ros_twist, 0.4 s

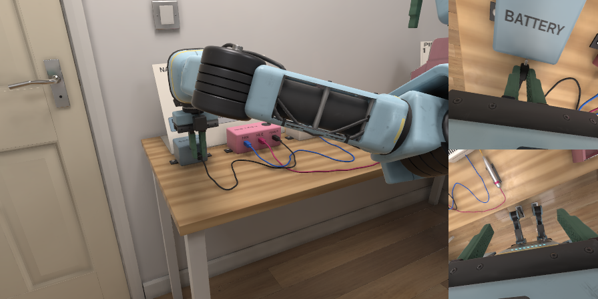R 430 -38 1129, 0 0 -100, 0 -100 0, 110. L 501 578 827, 0 0 -100, 18 -98 0, 13. Base. Camera -227 654 1132, 91 -18 -38, -22 -97 -5

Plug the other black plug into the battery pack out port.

right_twist: {linear: {x: 0.000, y: 0.000, z: 0.000}, angular: {x: 0.00, y: 0.00, z: 0.00}}
right_gripper: {position: 0.110}
left_twist: {linear: {x: 0.024, y: 0.014, z: 0.000}, angular: {x: 0.00, y: 0.00, z: 0.00}}
left_gripper: {position: 0.000}
cmd_vel: {linear: {x: 0.000, y: 0.000}, angular: {z: 0.000}}
